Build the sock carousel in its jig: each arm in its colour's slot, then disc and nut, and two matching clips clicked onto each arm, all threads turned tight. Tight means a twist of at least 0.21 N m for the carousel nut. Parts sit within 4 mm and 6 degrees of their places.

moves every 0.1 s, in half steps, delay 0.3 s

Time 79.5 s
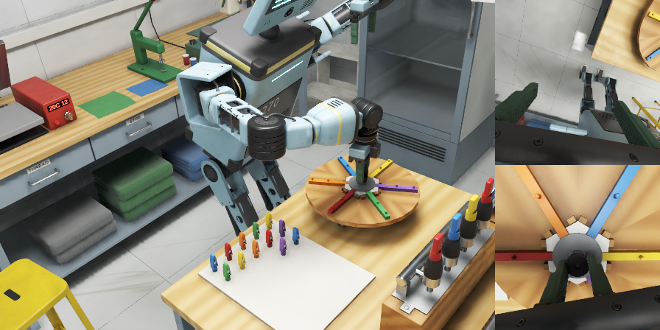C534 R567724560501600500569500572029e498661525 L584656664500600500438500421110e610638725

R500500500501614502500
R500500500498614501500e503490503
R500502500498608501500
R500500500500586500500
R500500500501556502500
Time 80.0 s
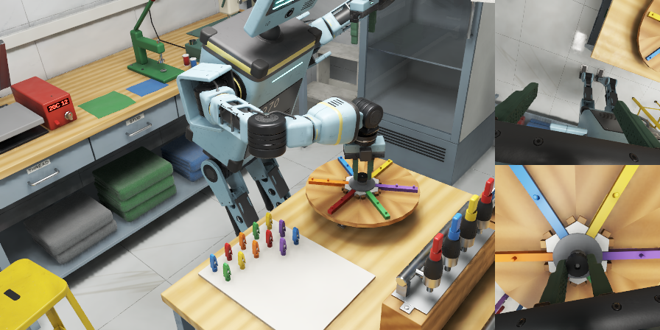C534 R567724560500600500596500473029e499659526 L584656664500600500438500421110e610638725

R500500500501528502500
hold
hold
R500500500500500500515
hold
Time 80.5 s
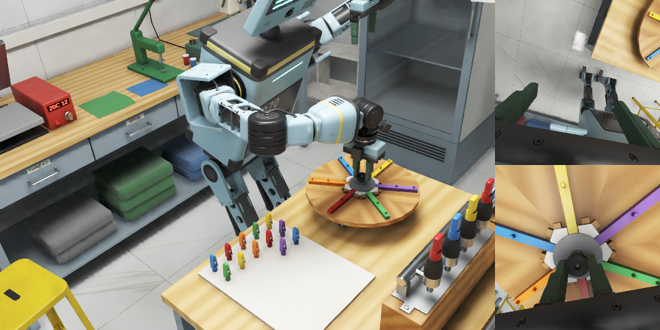C534 R567724560500600500574500433029e499659526 L584656664500600500438500421110e610638725

hold
hold
R500500500500492500500
R500500500500452500500
R500500500500410500500e501500502
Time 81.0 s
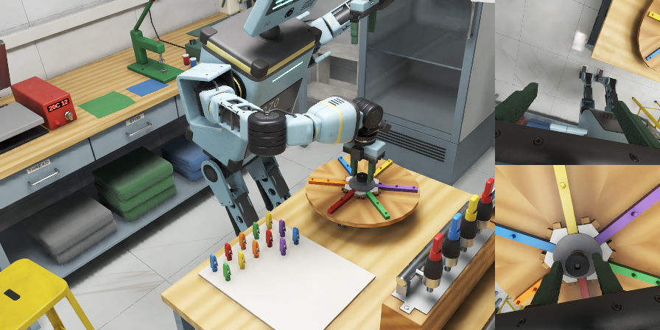C534 R567724560500600500574500433044e499659526 L584656664500600500438500421110e610638725

R500502500500392500500
R500500500500386500500
R500502500501386502500
R500500500501386502500
R500500500502388499500e499502498
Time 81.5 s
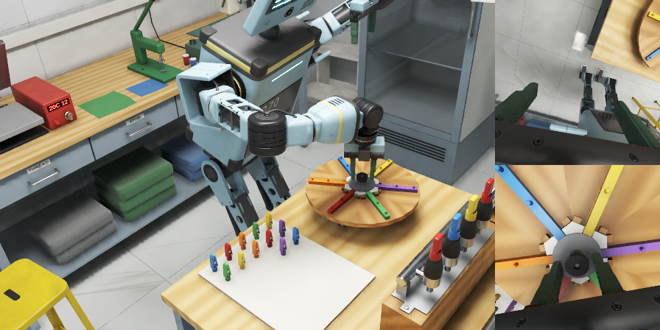C534 R567724560500600500600500504044e499660526 L584656664500600500438500421110e610638725

R500500500502388499500
R500500500500386500500
R500500500500386500500
R500500500502386499500
R500500500502388499500e500500500
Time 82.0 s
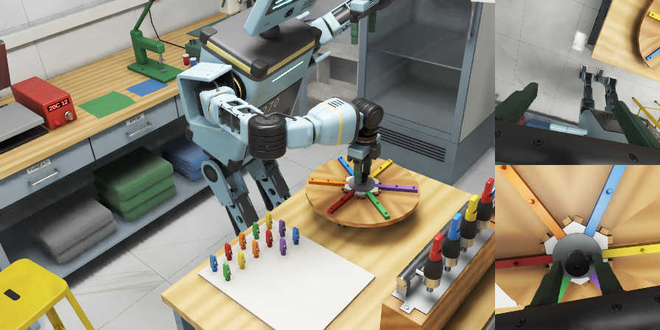C534 R567724560500600500544500590044e499662526 L584656664500600500438500421110e610638725

R500500500500388500500
R500500500500388500500
R500500500501386502500
R500500500503386500500
R500500500502388499500e500500500
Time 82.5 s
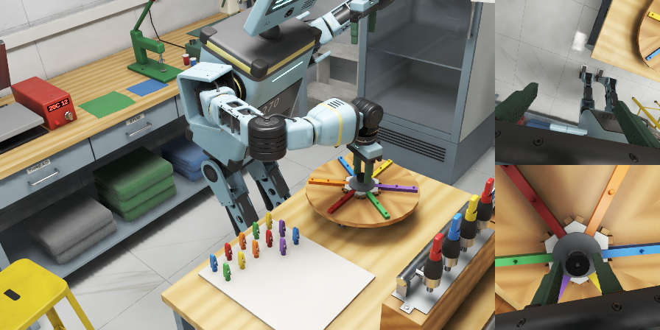C534 R567724560500600500442500582044e498663525 L584656664500600500438500421110e610638725

R500500500500388500500
R500500500500386500500
R500500500502386499500
R500500500502386499500
R500500500500386500500e501498502
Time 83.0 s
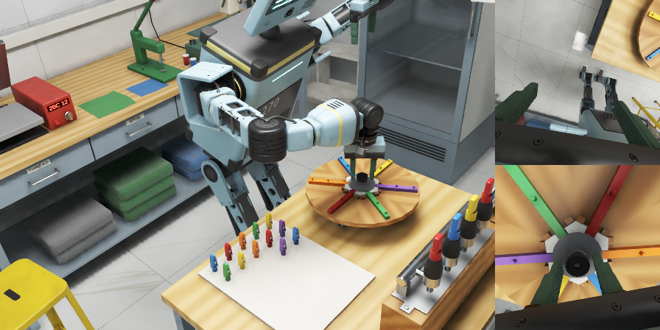C534 R567724560500600500401500488044e499664525 L584656664500600500438500421110e610638725

R500500500500386500500
R500500500500388500500
R500502500500388500500
R500498500500392500500
R500500500501416502500
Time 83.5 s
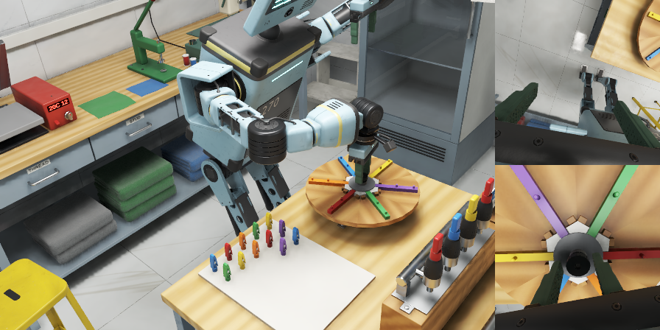C534 R567724560500600500463500407044e498665525 L584656664500600500438500421110e610638725

R500500500501444502500e500496500
R500500500500472500500
R500500500499490498460
R500500500500498500460
R500500500500502500460
